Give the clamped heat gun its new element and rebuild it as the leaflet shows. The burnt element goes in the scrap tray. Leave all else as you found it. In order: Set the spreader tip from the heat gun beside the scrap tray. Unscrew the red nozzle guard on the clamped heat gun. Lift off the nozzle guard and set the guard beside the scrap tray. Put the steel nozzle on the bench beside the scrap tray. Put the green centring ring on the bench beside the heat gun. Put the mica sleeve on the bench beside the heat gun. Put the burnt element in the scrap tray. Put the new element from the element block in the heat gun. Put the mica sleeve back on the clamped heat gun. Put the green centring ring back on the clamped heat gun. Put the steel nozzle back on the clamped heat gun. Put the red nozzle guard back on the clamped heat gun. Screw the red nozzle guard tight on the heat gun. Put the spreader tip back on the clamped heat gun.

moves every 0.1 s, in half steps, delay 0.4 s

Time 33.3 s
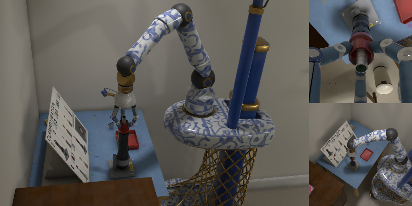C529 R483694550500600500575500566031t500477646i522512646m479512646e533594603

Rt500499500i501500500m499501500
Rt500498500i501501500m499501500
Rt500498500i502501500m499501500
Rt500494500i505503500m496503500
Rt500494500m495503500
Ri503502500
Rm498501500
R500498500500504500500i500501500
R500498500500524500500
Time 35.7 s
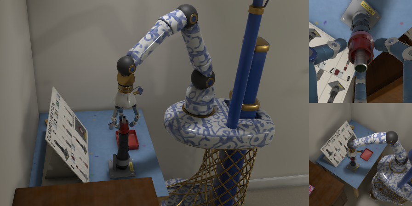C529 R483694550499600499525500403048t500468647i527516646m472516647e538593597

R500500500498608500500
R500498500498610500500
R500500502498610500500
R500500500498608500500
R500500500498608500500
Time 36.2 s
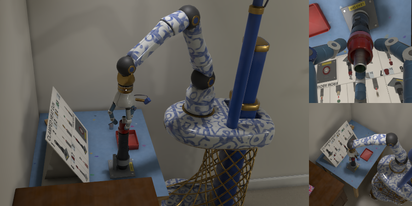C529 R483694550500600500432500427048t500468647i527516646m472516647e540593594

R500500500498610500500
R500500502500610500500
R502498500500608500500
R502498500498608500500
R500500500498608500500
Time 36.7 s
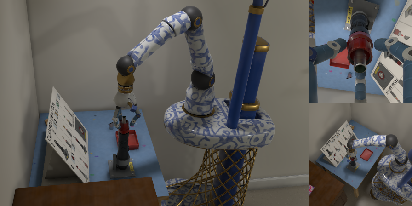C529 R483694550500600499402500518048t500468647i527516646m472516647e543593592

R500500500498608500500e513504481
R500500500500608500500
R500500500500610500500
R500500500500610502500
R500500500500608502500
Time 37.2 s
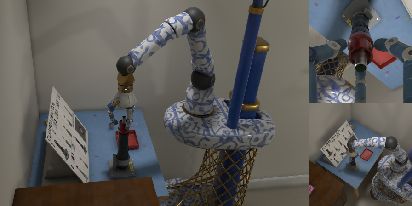C529 R483694550500600500462501593048t500468647i527516646m472516647e545594589

R500500500498606500500
R500500500498590500500
R500498500500566500500e513506481
R502498500500536500500
hold
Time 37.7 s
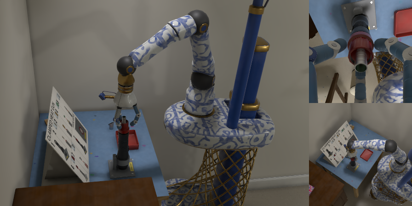C529 R483694550500600500558500582048t500468647i527516646m472516647e548595584

hold
hold
R500500500
Rt500505500i496498500m504497500
hold
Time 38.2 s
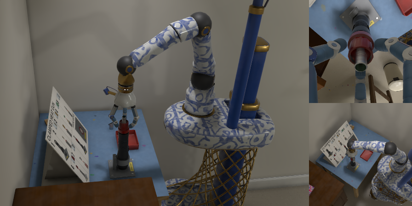C529 R483694550500600499586501552048t500468647i527516646m472516647e551596581

Rt500505500i496498500m504498500
Rt500505500i496498500m504498500
Rt500505500i496498500m504498500
Rt500501500i496497500m504498500
Ri501500500m504498500
Rt500507498i494496498m506497498
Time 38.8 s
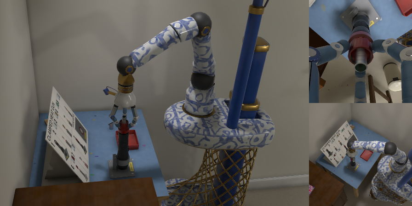C529 R483694550500600500585501552039t500473647i524514646m476514647e550596581

Rt500516494i484491492m515491492
Rt500522491i476486487m522487487
R500500502500488500500t500517492i481488490m518489490
R500500502500464500500t500516493
R500498502502436500500
R500498500502412500500m518490491
R500498500502396500500t500518492i480486489m521489489
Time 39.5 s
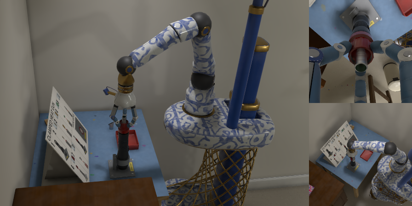C529 R483694550500600500585501553032t500477647i521513646m480512646e550596581

R500498502500390500500t500520491i477484487m523488487
R500500502500392500500t500522489i475483485m526486485
R498498502502392500500
R498498500502390500500
R498498500502390500500
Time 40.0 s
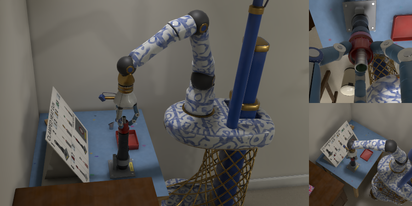C529 R483694550499600500529500596032t500477647i521514646m479511646e548595584

R498498500502390500500
R498500500502390500500
R498498500500392500500i476482485
R498498500500392500500
R498500500502390500500
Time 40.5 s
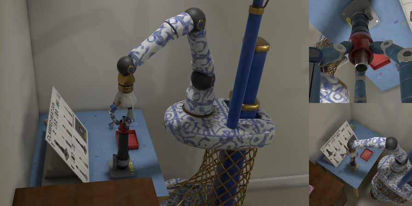C529 R484694550500600500435500576031t500477646i520514646m479511646e545594588

R498500500502390500500
R498498500502392500500
R498498498502392500500
R498500498502390500500
R500500498500390500500e496500506
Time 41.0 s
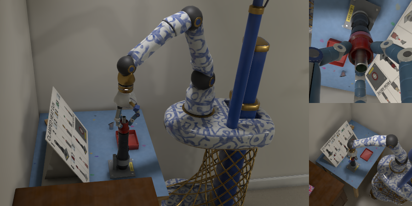C529 R483694551500600500401500485031t500477646i521513646m479511646e543593592

R500500498500390500500i476481485m526487485
R500500498502390500500
R500500500502392500500
R500500500502392500500
R500500500502390500500
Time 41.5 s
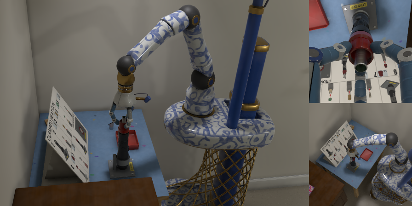C529 R483694551500600500459499409031t500477646i521513646m480511646e541593595

R500500500502392500500
R500500500500390500500
R500500500500390500500
R500500500502388500500
R500500500502390500500
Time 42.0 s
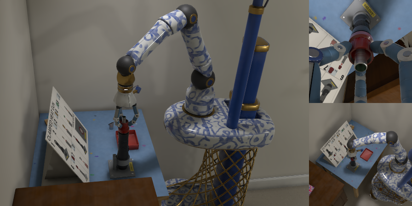C529 R483694550500600500554500416031t500477646i521513646m480512646e538593597

R500500502500390500500
R500500502500390500500
R500500502502402500500
R500500502502420500500
R500498500500448500500
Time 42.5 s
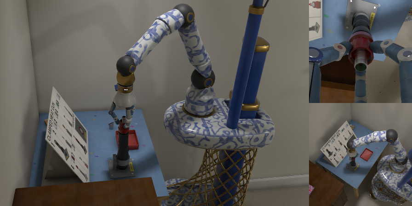C529 R483694550500600500600500501031t500477646i521513646m480512646e535594601

R500494502500476500500
R498494502
hold
R500498500
hold
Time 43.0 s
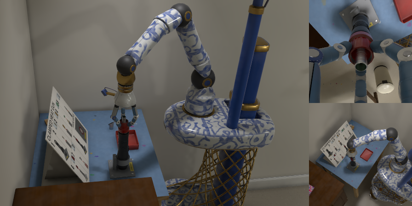C529 R483693550500600500575500566031t500477646i522512646m481512646e533594603

Ri474483484m523485485
R500492500
R500476500
R500462500e509492513
R502454500e507492517
R500452502e509494515
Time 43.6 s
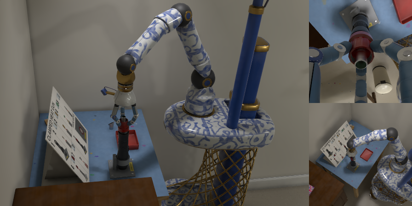C529 R483693550500600500575500566031t500477646i522512646m481512646e533594604

R500450500e509494513
R498452500500504500500e507496509
R490454499500510500500
R474464502500518500500
R454484505500528500500
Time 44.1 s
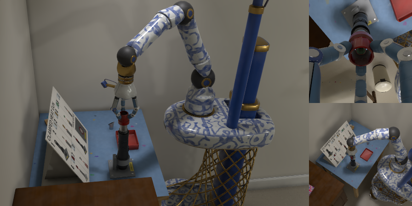C529 R483683550500600500575500566031t500477646i522512646m481512646e536592607

R435512511500544498500
R426538523498560500500m522485486
R431560535500574502500
R445574542500584502500
R459584545498590502500
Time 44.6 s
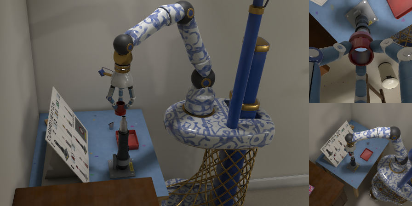C529 R478673551499600500583501556031t500477646i522512646m481512646e534593607

R470588548498594502500
R482590549500596502500
R489592545500596502500i473483483
R493594542500594502500
R497598540498594500500
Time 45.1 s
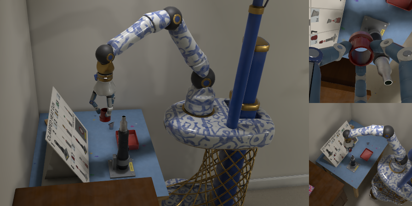C529 R462689559500600500600500490031t500477646i522512646m481512646e523599606

R499600534498590500500
R502600530500582502500
R502596522500570502500
R503588514500556502500e472538468
R501572508500540502500e476536470
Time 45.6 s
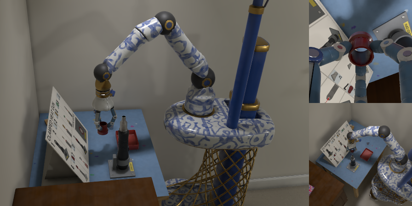C529 R459714571500600500556499417031t500477646i522513646m481512646e517604603

R502556504500526500500
R502540502500514500500
R500530500
R500518498
R500508500
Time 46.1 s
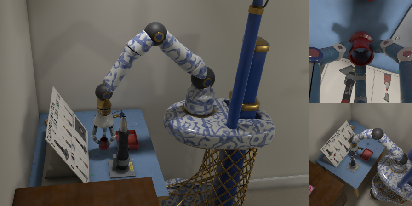C529 R459739576500600500500500400031t500477646i522513646m481511646e509614596

hold
hold
Rt500511495i486491493m512492494
Rt500499500i499500500m501500500
Ri501500500m499500500
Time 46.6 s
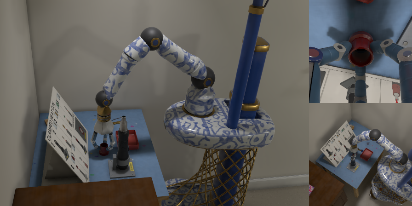C529 R459745577500600500494500400031t500477646i521513646m480511646e506618595

Rt500499500i501500500m499501500
Rt500499500i501501500m499501500
Rt500498500i502501500m498501500
Rt500495500i504502500m496502500
hold
Ri502500500
hold
R500498500
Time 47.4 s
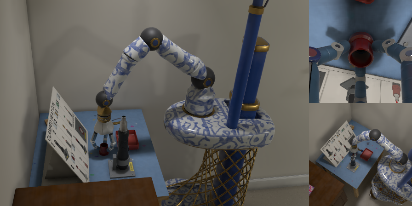C529 R459746577500600500494500400038t500473647i524515646m477513646e506618595

hold
R500488500
R500470500
R502446500
R504426500500502500500
R506410500500506500500
R510398501500508500500
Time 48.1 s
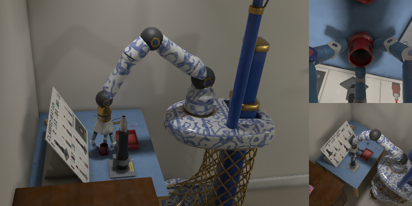C529 R459745577500600500494500400045t500469647i527515646m474515646e506618595

R516392501500510500500
R524392502500510498500
R530394500500510498500
R536396497500512498500
R543400491500512498500
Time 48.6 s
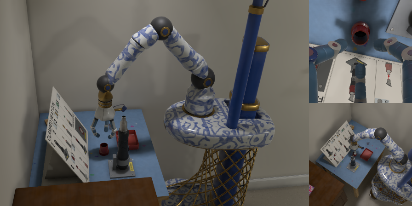C529 R461725577499600500490500400045t500469647i526515646m474515646e516606598

R549402486500512498500
R554410474500512498500
R557420458500512498500
R553438440500510498500
R542462423500508498500
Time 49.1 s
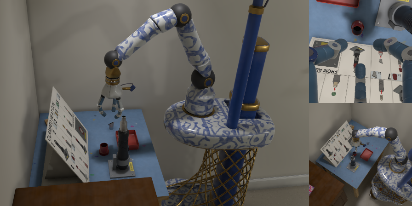C529 R469697576499600499481499402045t500469647i526515646m474515646e535593604

R526486416500508498500
R510506423500506498500
R500522442
R498534468500502500500
R499538488
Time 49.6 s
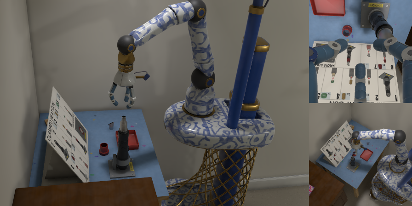C529 R482679563499600500471499404045t500469647i526515646m474515646e547588605

R498540498
R498540500498500500500
R500542500
R500538500
R500536502
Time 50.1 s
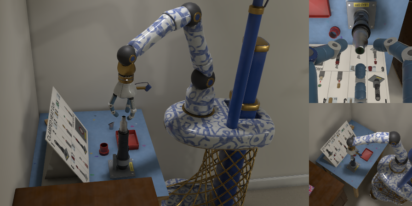C529 R483684550500600501468500405045t500469647i526515646m474515646e542592599

R500524502
R500512502
R500502500
hold
hold
